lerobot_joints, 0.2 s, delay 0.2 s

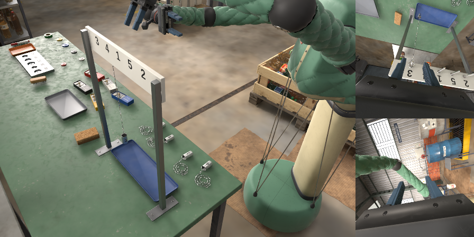R joints 79 18 -63 81 -22 72 22, 759 161 541, -61 79 0, -1 0 -100, 55. L joints -52 145 65 85 87 -88 84, 929 276 595, 41 36 -84, -65 76 1, 44. Torso joints 801. Camera 745 1288 1002, 1 -77 -64, -100 -2 0
{"right_j1.pos": 78.7, "right_j2.pos": 18.4, "right_j3.pos": -63.2, "right_j4.pos": 81.1, "right_j5.pos": -22.5, "right_j6.pos": 71.8, "right_j7.pos": 21.8, "right_grip.pos": 50, "left_j1.pos": -51.8, "left_j2.pos": 145.3, "left_j3.pos": 65.0, "left_j4.pos": 85.1, "left_j5.pos": 87.3, "left_j6.pos": -88.4, "left_j7.pos": 84.4, "left_grip.pos": 40, "t1.pos": 801.0}

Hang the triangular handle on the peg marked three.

{"done": true}
